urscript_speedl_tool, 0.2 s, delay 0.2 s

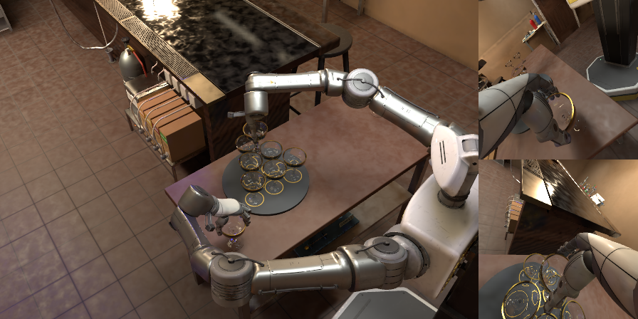R -7 1125 1206, 0 100 0, 2 0 100, 104, tips 9 -9 133, 25 110 136, 6 112 136, -11 111 132. L -86 1251 859, 0 100 0, -87 0 -48, 82, tips 11 -3 134, 25 -99 135, 6 -103 135, -11 -100 131. Base. Camera 1368, -4 73 68, 100 5 0

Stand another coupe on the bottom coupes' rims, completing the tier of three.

speedl(in_tool([-0.139, 0.124, -0.074, 0.00, 0.00, 0.00]), a=5) # right
rq_move(0) # right
set_thumb([0.000, 0.000, 0.000]) # right
set_index([0.000, 0.000, 0.000]) # right
set_middle([0.000, 0.000, 0.000]) # right
set_ring([0.000, 0.000, 0.000]) # right
speedl(in_tool([-0.049, -0.113, -0.189, 0.00, 0.00, 0.00]), a=5) # left
rq_move(90) # left
set_thumb([0.000, 0.000, 0.000]) # left
set_index([0.000, 0.000, 0.000]) # left
set_middle([0.000, 0.000, 0.000]) # left
set_ring([0.000, 0.000, 0.000]) # left
set_base([0.000, 0.000, 0.00])
